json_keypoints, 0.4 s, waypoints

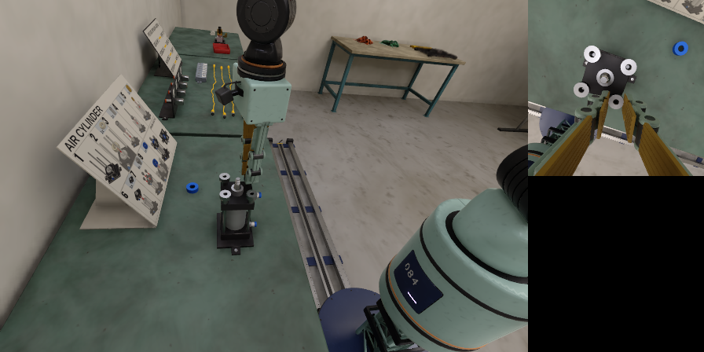R 577 -222 1037, 0 0 -100, 20 -98 0, 25. Camera 660 254 1433, -19 -74 -64, -98 14 12
{"arm": {"points": [576.8, -222.8, 1157.1, 572.3, -200.6, 1037.2, 581.1, -244.3, 1037.0]}}

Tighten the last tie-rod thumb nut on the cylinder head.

{"arm": {"points": [577.0, -223.0, 1157.3, 584.8, -206.5, 1037.3, 569.1, -238.6, 1037.3]}}
